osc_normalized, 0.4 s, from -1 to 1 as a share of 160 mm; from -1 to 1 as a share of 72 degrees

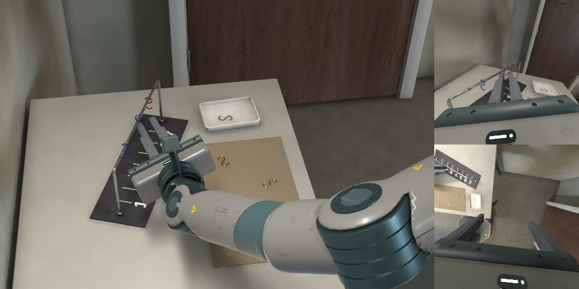R 557 -459 355, 0 0 -100, 0 -100 0, 128. L 701 -105 100, 22 -96 -17, -93 -26 26, 13. Camera 703 870 927, -9 -74 -67, -99 13 -1

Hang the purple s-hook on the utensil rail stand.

[0.000, 0.000, 0.000, 0.000, 0.000, 0.000, -1.00, 0.005, -0.004, -0.045, 0.000, 0.000, 0.000, 0.83]
